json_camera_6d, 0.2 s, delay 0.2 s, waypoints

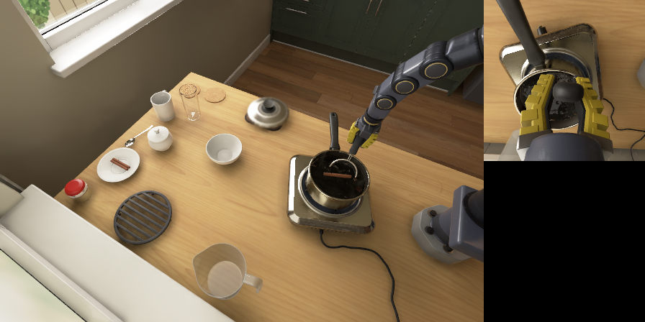R 328 -59 693, 6 48 87, 87 40 -28, 17. Camera 760, -1 -57 -82
{"arm": {"position": [0.328, -0.059, 0.693], "rotation": [0.487, -0.779, 0.395, 0.871, 0.402, -0.282], "gripper": 0.017}}

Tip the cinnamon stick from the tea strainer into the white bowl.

{"arm": {"position": [0.333, -0.045, 0.716], "rotation": [0.485, -0.614, 0.622, 0.871, 0.403, -0.281], "gripper": 0.005}}
